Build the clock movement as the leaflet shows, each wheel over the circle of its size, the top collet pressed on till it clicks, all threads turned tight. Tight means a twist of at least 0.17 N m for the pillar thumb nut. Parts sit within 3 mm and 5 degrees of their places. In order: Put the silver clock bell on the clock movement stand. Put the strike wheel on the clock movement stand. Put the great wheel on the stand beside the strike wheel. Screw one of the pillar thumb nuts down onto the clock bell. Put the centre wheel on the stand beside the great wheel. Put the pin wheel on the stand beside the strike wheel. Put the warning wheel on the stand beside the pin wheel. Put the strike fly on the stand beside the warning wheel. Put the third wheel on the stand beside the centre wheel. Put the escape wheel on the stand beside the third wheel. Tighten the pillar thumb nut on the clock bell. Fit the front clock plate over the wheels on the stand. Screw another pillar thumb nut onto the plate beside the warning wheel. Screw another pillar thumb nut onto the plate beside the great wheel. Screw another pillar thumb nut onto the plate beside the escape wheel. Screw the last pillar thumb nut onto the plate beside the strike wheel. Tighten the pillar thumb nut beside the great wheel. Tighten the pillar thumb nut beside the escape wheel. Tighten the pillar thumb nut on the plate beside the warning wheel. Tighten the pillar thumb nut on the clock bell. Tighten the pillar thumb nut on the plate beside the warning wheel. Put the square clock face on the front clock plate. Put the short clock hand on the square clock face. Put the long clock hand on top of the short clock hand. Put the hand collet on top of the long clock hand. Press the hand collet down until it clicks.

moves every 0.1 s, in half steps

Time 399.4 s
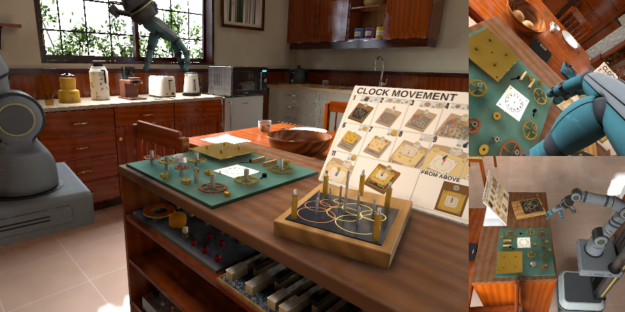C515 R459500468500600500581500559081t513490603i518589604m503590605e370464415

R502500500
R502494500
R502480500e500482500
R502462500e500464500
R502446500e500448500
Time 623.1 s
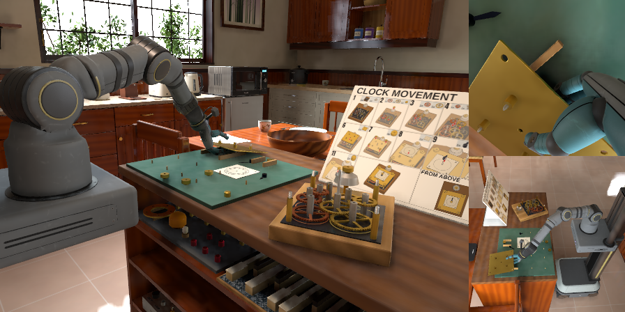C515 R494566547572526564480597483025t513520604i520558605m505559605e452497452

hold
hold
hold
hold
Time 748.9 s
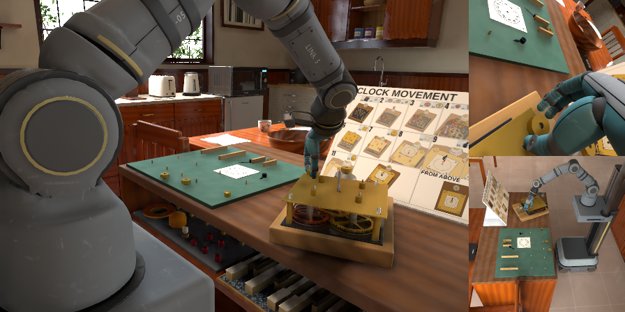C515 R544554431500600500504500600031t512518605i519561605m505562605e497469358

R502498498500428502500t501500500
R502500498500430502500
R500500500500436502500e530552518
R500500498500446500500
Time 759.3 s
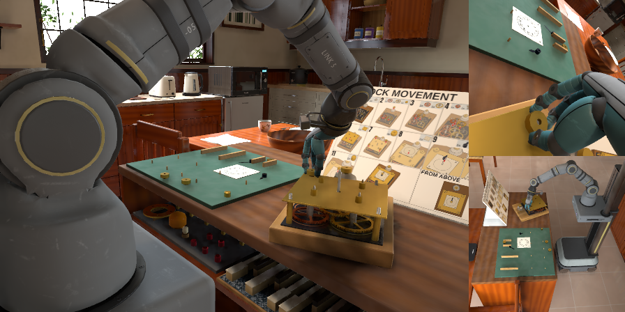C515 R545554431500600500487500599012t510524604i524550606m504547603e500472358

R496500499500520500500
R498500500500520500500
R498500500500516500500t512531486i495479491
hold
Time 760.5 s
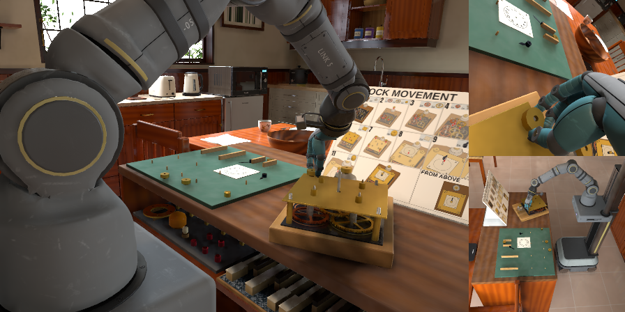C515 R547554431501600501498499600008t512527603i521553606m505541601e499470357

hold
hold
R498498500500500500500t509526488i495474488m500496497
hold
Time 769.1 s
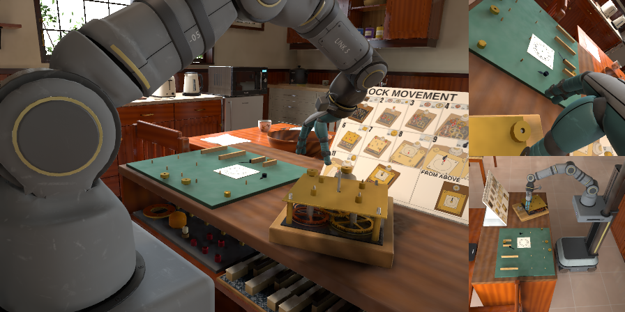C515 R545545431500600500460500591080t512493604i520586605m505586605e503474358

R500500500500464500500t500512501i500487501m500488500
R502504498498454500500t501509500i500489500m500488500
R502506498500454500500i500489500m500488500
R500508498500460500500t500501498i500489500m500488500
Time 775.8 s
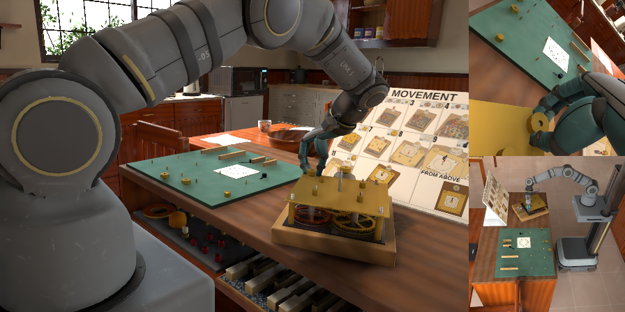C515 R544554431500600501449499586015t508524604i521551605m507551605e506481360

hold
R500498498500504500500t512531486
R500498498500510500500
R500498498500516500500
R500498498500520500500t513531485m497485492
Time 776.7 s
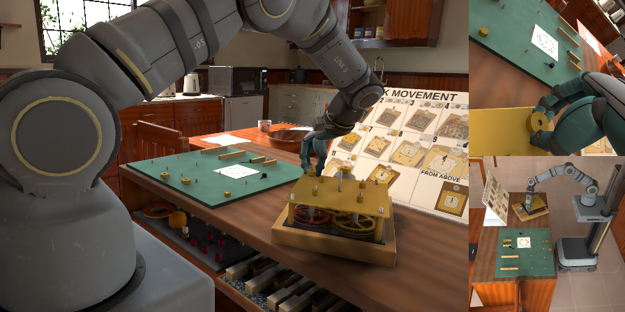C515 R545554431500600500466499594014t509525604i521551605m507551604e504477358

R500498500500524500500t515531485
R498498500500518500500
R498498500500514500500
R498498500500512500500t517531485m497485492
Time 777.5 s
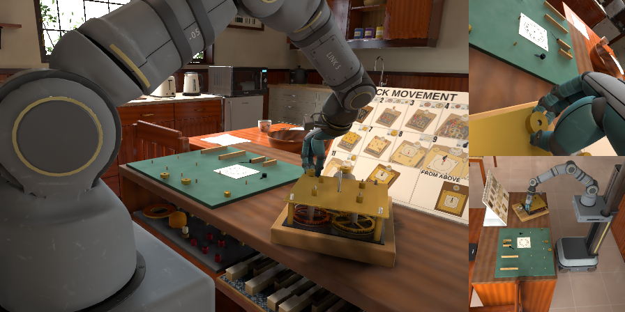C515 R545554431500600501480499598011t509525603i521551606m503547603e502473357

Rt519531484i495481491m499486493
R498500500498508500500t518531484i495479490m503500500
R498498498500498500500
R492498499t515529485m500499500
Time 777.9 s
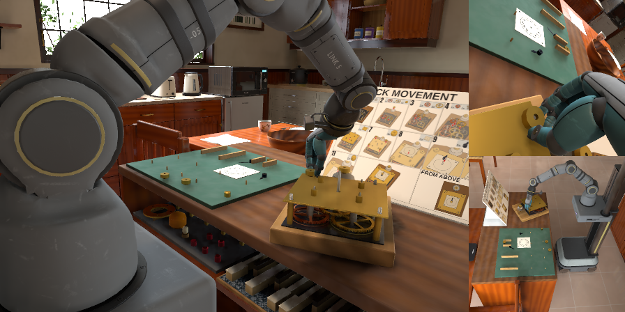C515 R546554431500600500482500598009t514528603i517553606m504544601e502473357

Rt511527486i499479491m500495497
hold
hold
Rt507525487i503482493m500498500
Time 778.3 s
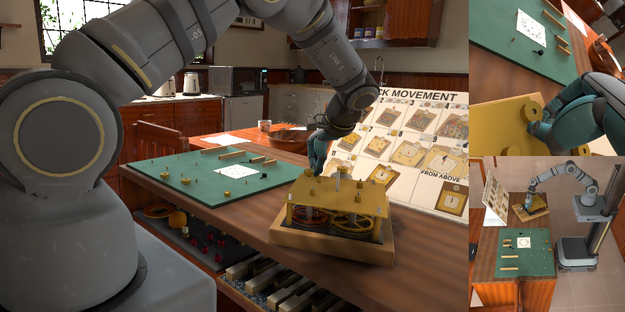C515 R546554430500600501481499598000t518531602i514548604m504538598e502473357

Rt505525488
R496498499500500500500t504524488i502482493
Rt503524488i499479491m500498499
hold
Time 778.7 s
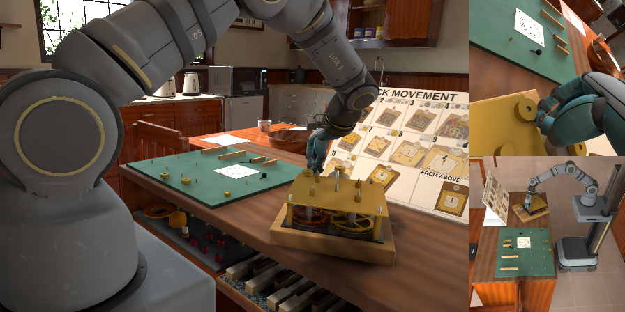C515 R547554431501600501482499598000t517543598i521546605m504536598e503474357

Rt499515492i495482493m500497500
hold
Rm500497500
Rt501514492i493481492m500496499
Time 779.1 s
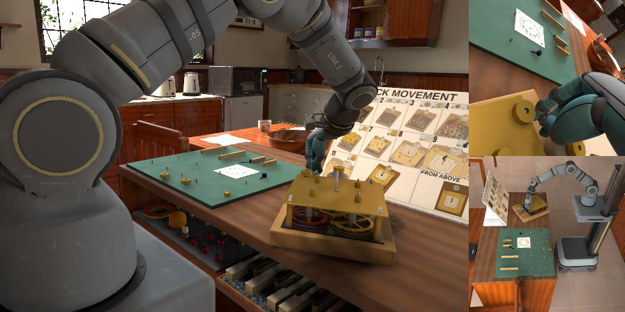C515 R546554431501600501482499598000t514547597i522544605m504534599e502473357

hold
Rt502508496i494486494m500499500
R499500492t500493502i498499498m500509503
Rt499475507i499512500m500520505
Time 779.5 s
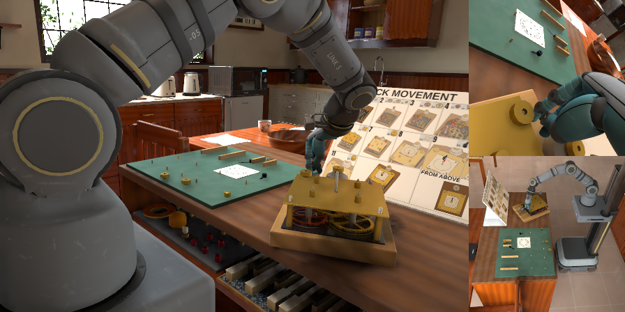C515 R546554431500600501482499598000t514547597i522543605m504537600e502473357

Rt498469507i498519501m500524505
Rt498471507i500518501m501521505
Ri499511500m501513502
hold
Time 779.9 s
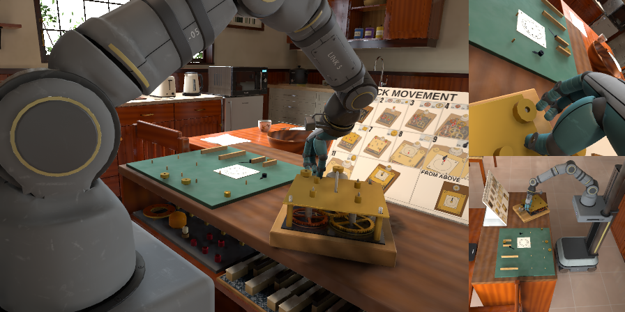C515 R546554430500600501481499598030t512518604i521561606m505560605e502473357

Rt501498500i499501499m501502500
hold
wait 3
R496498501500488502500i500500501
R490498503500474502500t501500501
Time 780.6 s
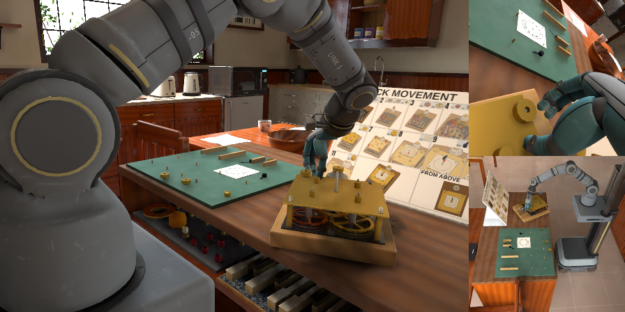C515 R546554430500600501481500598032t512517604i520561605m506561605e503474357

R489498505500460502500
R490498503500450500500
R492498503500444500500
R494498501500442500500
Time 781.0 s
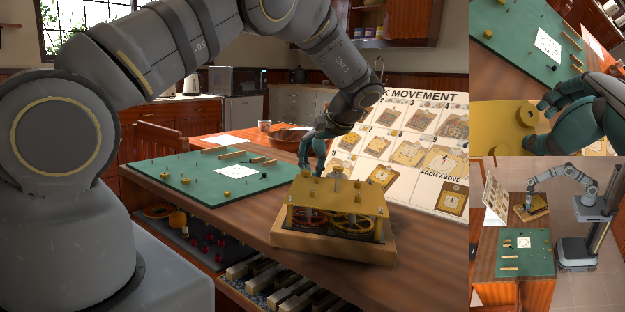C515 R544554431500600500457500590032t513517605i520561606m506561605e505479359

R496498501500446500500t499500499
R496500499500456500500
R498500498500470500500
hold
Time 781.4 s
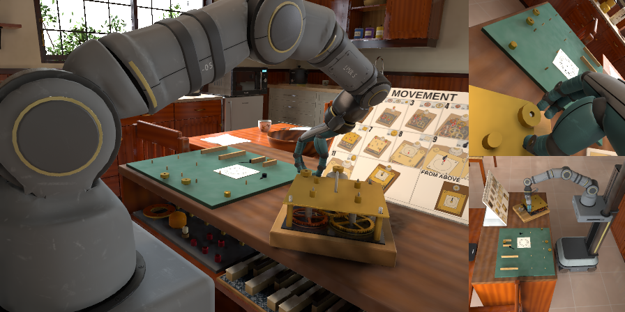C515 R543554431500600500435500576032t513517604i520561606m506561605e508486362

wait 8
Rt500499500i500501499m500501500
hold
Ri500501500
Rm500501500
hold
hold
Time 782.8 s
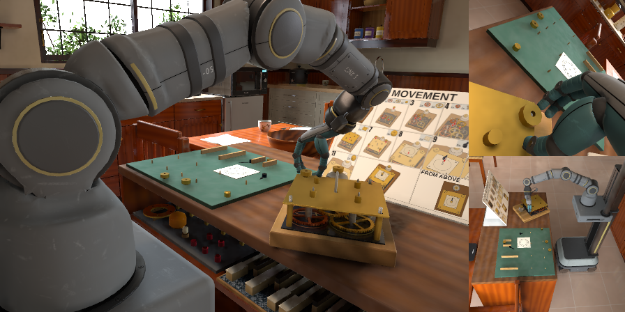C515 R543554431500600500433500574034t512517604i520563606m506563605e508487362

R500482500
R500464500
R500450500
R500448500
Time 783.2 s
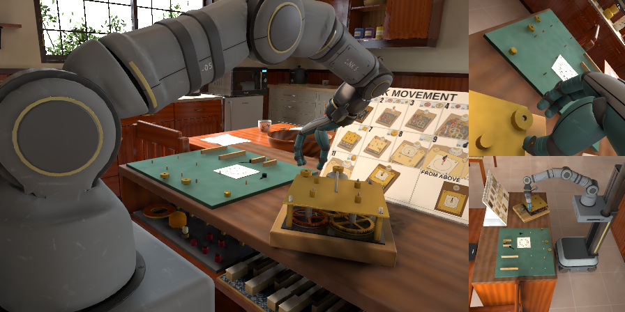C515 R543549431500600500433500574034t512517604i520563606m506563605e508486362

R500462500
hold
R500490500
hold
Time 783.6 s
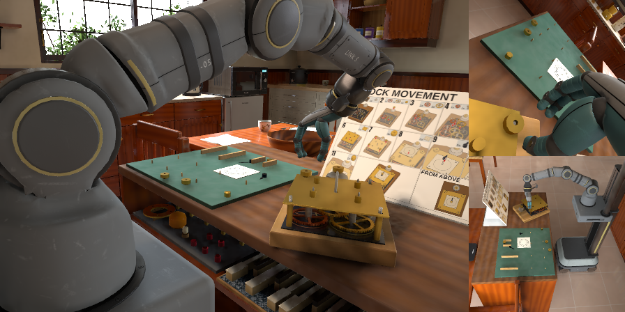C515 R543545431500600500433500574034t512517604i520563606m506563605e507484361

hold
hold
Rt500494500i500506500m500506500
Rt500488500i500511500m500511500
Rt500483501i500516500m500516500
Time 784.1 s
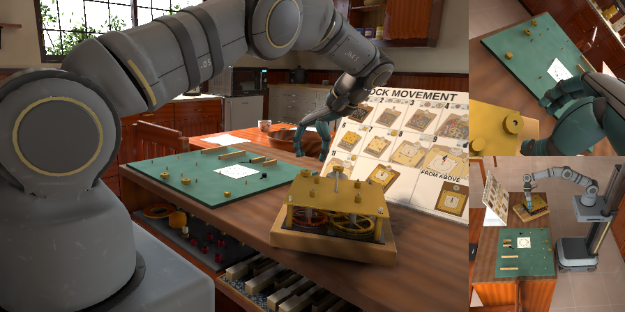C515 R543545431500600500433500574048t512510604i520570606m506570605e507484362

Rt500481500i500518500m500518500
Rt501483499i500515499m500517500
Ri500510498
hold
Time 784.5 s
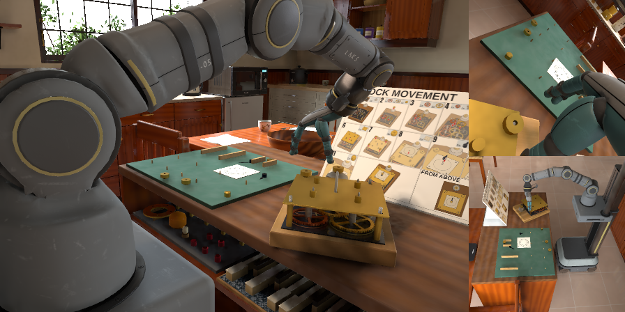C515 R543545431500600500433500574081t513491604i520586605m506588606e507484362

Ri500503499
Rt500499500
R502502498t500509501i500496500m500495500
R508508497t500511501i500489500m500489500
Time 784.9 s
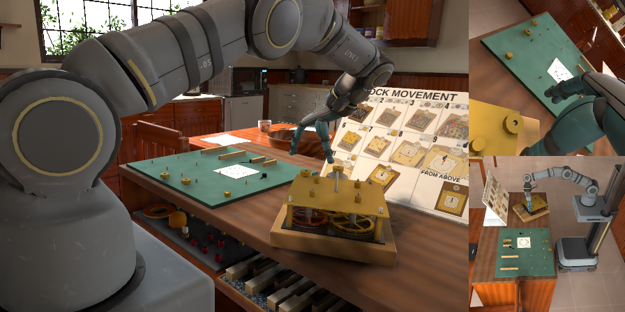C515 R543545431500600500433500574081t513492604i520584606m506587605e507484362

R511510495498500500500t500513501i500489500m500489500
Rm500489500
Rt500506499i500493499m500488500
Rt499503498i500489500m500488500
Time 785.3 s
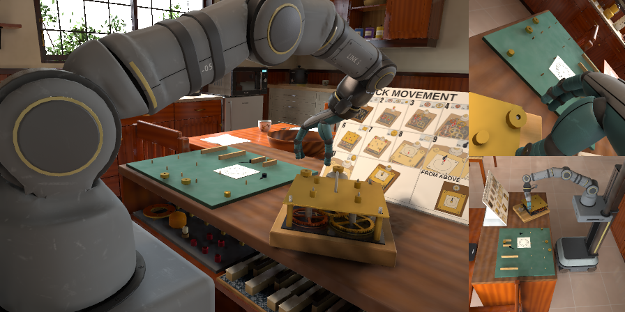C515 R545547431500600499433500574058t513504605i520575605m506574606e508486362

Rt499507499i500488500m500488500
Rt500511500i500495500m500495500
Rt500511500i500495500m500495500
Ri500495500m500495499
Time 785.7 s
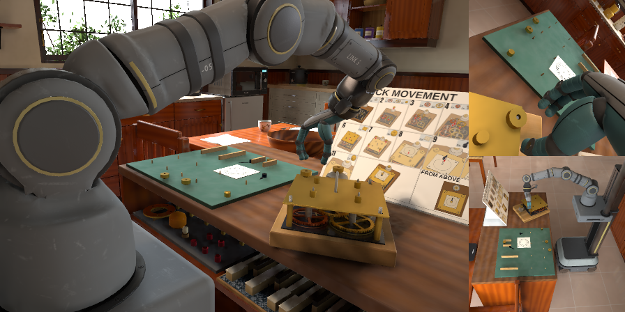C515 R545547431500600499433501574036t513515605i520564605m506563606e508486362

Rt500499500i500498500m500498500
Rt500501500i500499500m500498500
Rm500501500
hold
R498500498
R487506494
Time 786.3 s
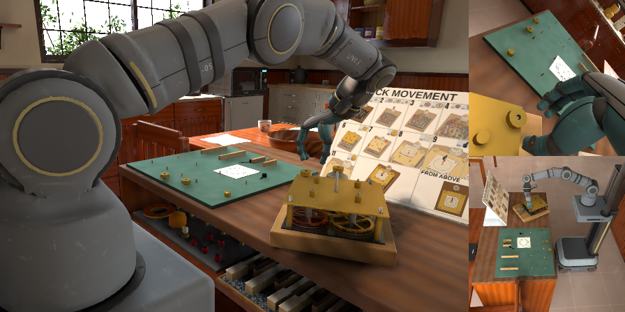C515 R544547431500600499433501574033t513517605i520562605m506562605e508486362

R475514489502500500500
R475524489
R481530491
R490534497
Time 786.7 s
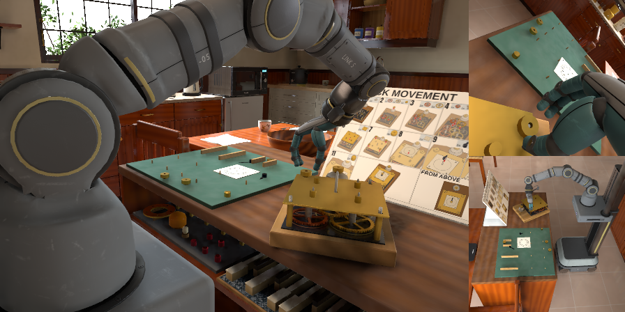C515 R541550429500600500433500574033t513517605i520562605m506562605e507482360

R496532497
R500522500
hold
hold
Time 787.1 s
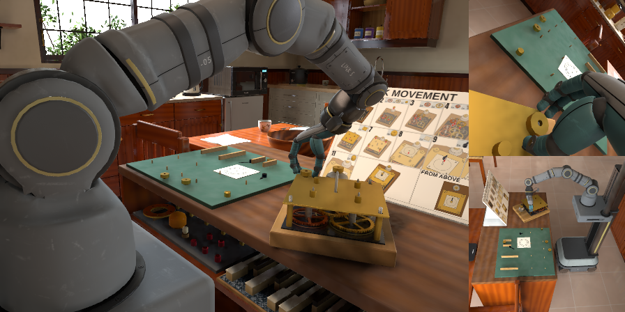C515 R541554429500600500433500574033t513517605i520562605m506562605e507483360

hold
hold
R500500498500508500500
R500500498500518500500
R500498498500528500500
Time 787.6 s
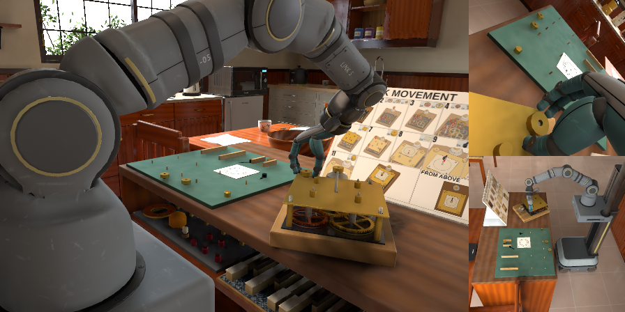C515 R541554429500600500437500578033t513517605i520562605m506562605e507482360

R500498500500534500500
R500498500500534500500
R500500500500530500500
R500500498500520500500
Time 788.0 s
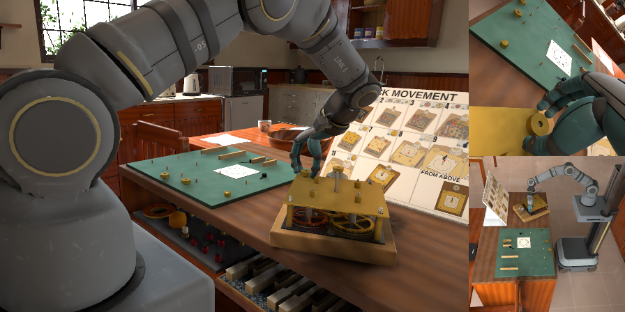C515 R541554430500600500452500587033t513517605i520562605m506562605e505477358

hold
hold
hold
hold
R502498500t500504500i500496500m500497500
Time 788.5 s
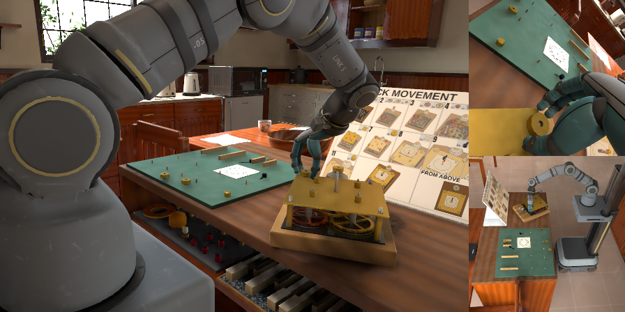C515 R541554429500600500454500589033t513517605i520561605m506562605e504476357

Rt500505500i500495500m500495500
Rt500505500i500495500
Rt500505500i500494500m500495500
Rt500499500i500494500m500495500
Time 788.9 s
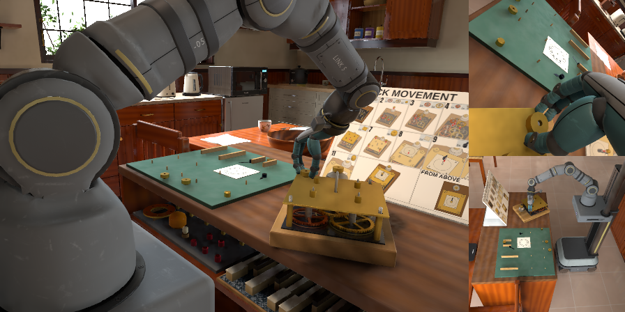C515 R541554429500600500454500589022t513521605i520555606m506556605e505476357

Rt500499500i500494500m500495500
Ri500498500m500495500
Rm500495500
Rm500495500
Rt501508499i499495499m499498499
Rt502521494i498489496m499492496
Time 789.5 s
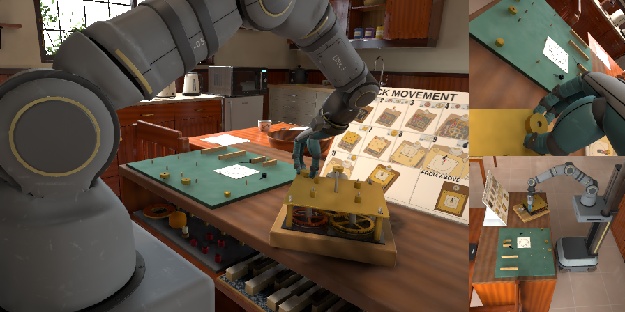C515 R541554430500600500454500589019t513520605i520552606m505551606e504476357

Rt503532488i497484494m499487493
Rt504533486i497482493m499485492
Rt505533486i497481493m499484492
R500498498500506500500i497481492
R500498498500512500500m499485492
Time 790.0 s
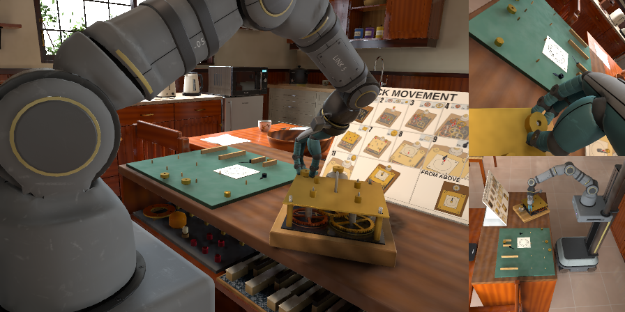C515 R541554430500600500455500589015t512523604i523550606m507550605e505476357

R500498498500518500500
R499498496500522500500
R499498496500524500500
R499498496500526500500t507533485
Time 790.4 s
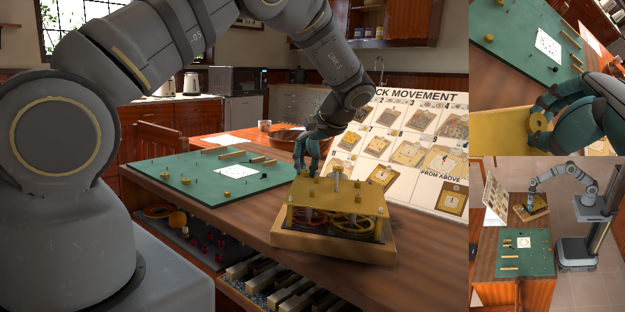C515 R541554430500600500466500594014t510523604i524549605m508550605e503474356

R499498496500526500500
R498498498500526500500
R498498498500526500500t510532485m496484491
R498498498498526500500
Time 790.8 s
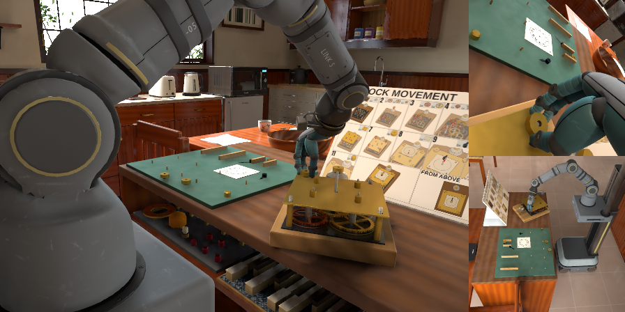C515 R541554430500600500480500598013t508524604i524548605m509551605e501471355

R498498498498524500500t513532485m496483491
R498498498500520500500
R498498498500514500500t514532485i492483492
Ri491481491m502490495
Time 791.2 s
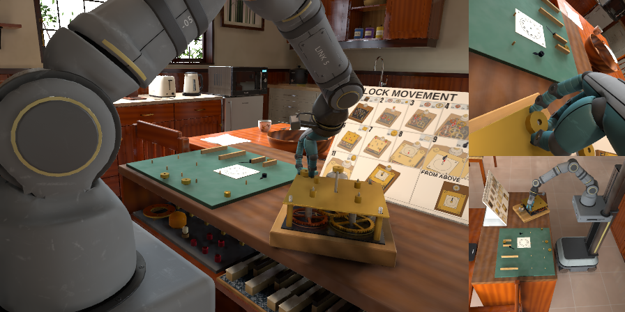C515 R541554429500600500490500599009t508525603i525549605m501545603e499469355

Rt514531485i491480490m503492496
hold
hold
R498498500500506500500t515531485m501490494
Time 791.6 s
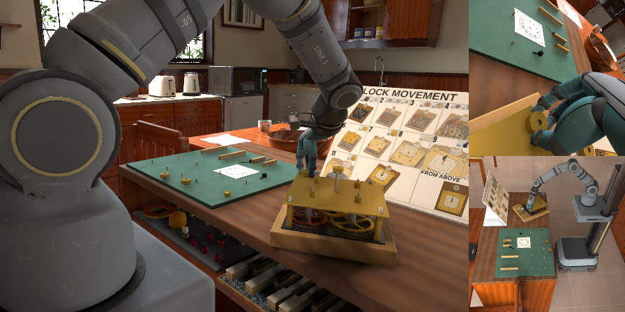C515 R541554429500600500490500600011t508525603i522551606m503546604e499469355

R498498500500510500500
R498498500500514500500
R498498500500516500500
R498498502500516500500t517531485
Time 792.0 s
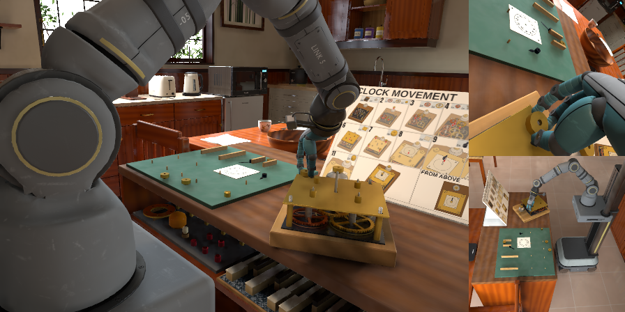C515 R541554429500600500496500600011t507525603i522551606m502546604e498468355

R498498502500514500500
R498498502500512500500
R500498500500498500500
Rt519532484i494477489m502490495
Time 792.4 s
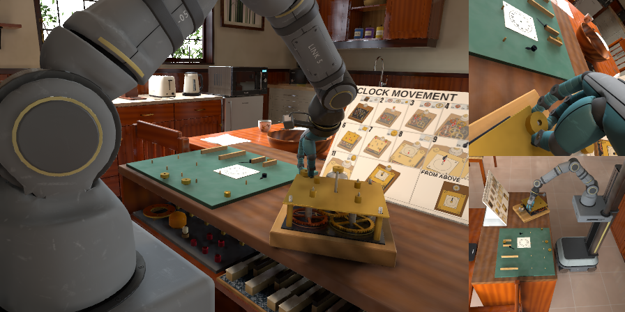C515 R541554429500600500499500600011t507525603i522551606m502546603e498467355

hold
hold
Ri495474487
R496498499500500500500t515531484i497475488m500494497
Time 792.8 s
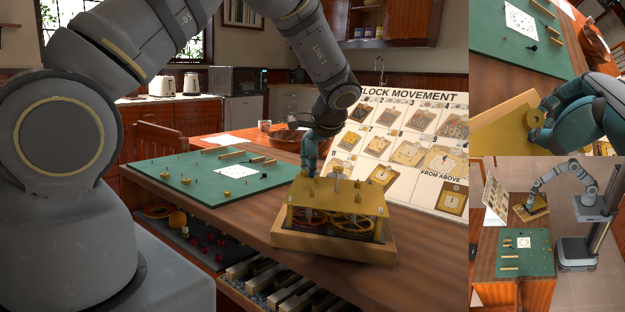C515 R542554429501600500497500600008t512525604i518552606m504540600e498468355

Rm500501500
R494498499
Rt513531484m500502501
R498498500500500500500
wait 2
Rt512529486i498476489m500495497
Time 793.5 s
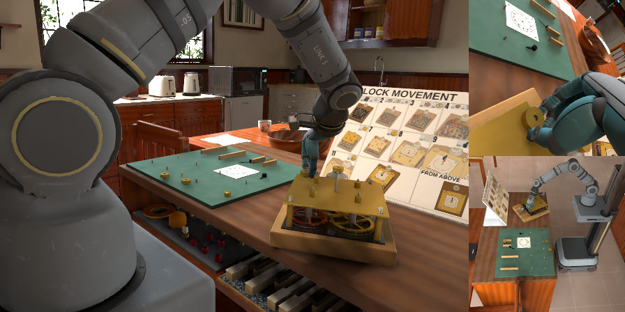C515 R543554429501600500497500600009t514526604i518553606m504541601e499468355

hold
R498498500500500500500
Rt510528486i495473487
hold
hold
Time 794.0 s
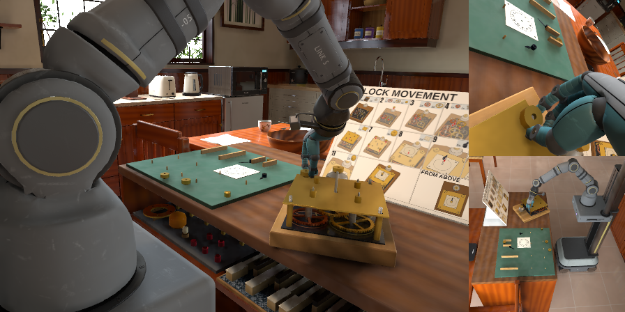C515 R543554429501600501496499600006t515526604i520553606m504536598e499468355

Rt506519493i497482493
Rt502505499i500495499
Rt501499500i501500500m500501500
Rt501499500i501501500m500502500
Rt501499499i500502499m500503500
Rt502499500i500502500m500503501
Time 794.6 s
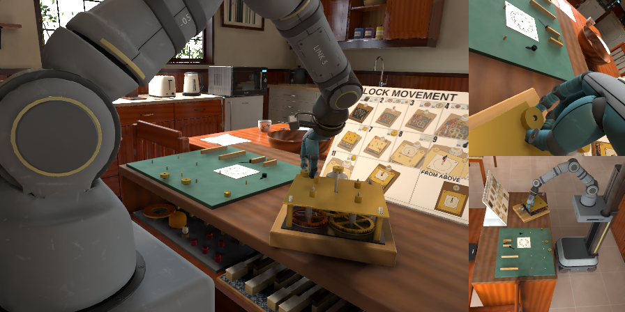C515 R543554429501600501496499600010t514523604i521555607m504537598e499468355

Rt501495500i500506499m501512503
Rt501491500i499507499m501518505
Rt500491500i499505499m501519505
Rt499497500m500516504
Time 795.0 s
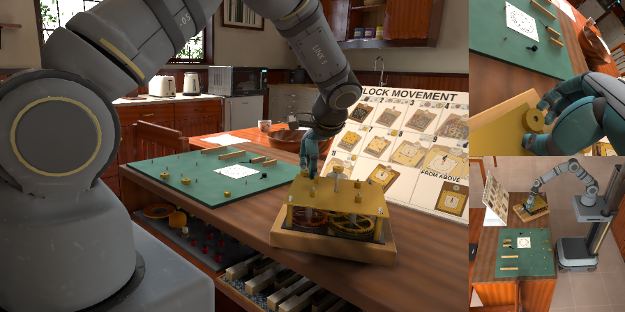C515 R543554429501600500496500600026t515517604i520561605m505551602e499468355

R502500498t498501500m500507502
Ri500499500
hold
hold
